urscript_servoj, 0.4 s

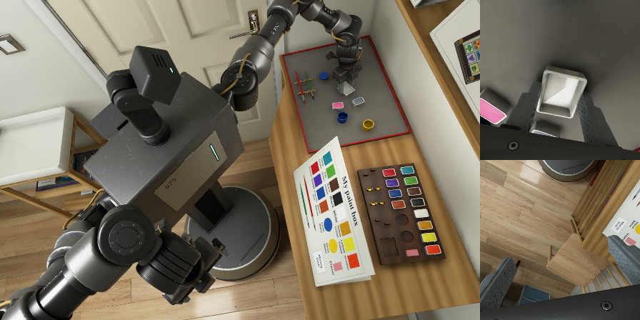R joints 143 26 -91 120 -84 53 -173, 354 -154 490, 0 0 -100, 0 100 0, 110. L joints 81 109 -119 88 -45 9 56, 166 727 30, 14 -4 -99, 25 97 0, 45. Torso joints 788. Base. Camera 533 -77 1178, -39 21 -90, 73 67 -16
servoj([2.4977, 0.4490, -1.5796, 2.0968, -1.4584, 0.9171, -3.0122]) # right
rq_move(0) # right
servoj([1.4116, 1.9021, -2.0853, 1.5434, -0.7852, 0.1562, 0.9806]) # left
rq_move(151) # left
set_torso([0.788])
set_base([0.000, 0.000, 0.0000])

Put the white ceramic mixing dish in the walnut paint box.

servoj([2.4983, 0.4515, -1.5800, 2.0975, -1.4592, 0.9175, -3.0141]) # right
servoj([1.3828, 1.9371, -1.9232, 1.6158, -0.9165, 0.1291, 0.9965]) # left
rq_move(163) # left
